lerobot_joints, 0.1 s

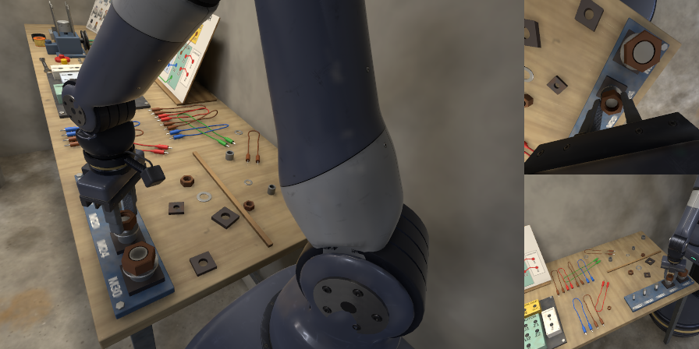R joints -20 34 104 0 41 161, 419 132 78, 0 0 -100, -63 77 0, 35. Torso joints 550. Base. Camera 14 225 483, 55 -59 -59, -65 -75 15
{"j1.pos": -20.1, "j2.pos": 34.2, "j3.pos": 104.1, "j4.pos": 0.0, "j5.pos": 41.5, "j6.pos": 160.8, "grip.pos": 32, "t1.pos": 549.6, "forward.pos": 0.0, "left.pos": 0.0, "turn_left.pos": 0.0}

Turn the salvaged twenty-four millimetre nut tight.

{"j1.pos": -20.2, "j2.pos": 33.9, "j3.pos": 104.6, "j4.pos": -0.2, "j5.pos": 40.7, "j6.pos": 161.0, "grip.pos": 43, "t1.pos": 549.6, "forward.pos": 0.0, "left.pos": 0.0, "turn_left.pos": 0.0}
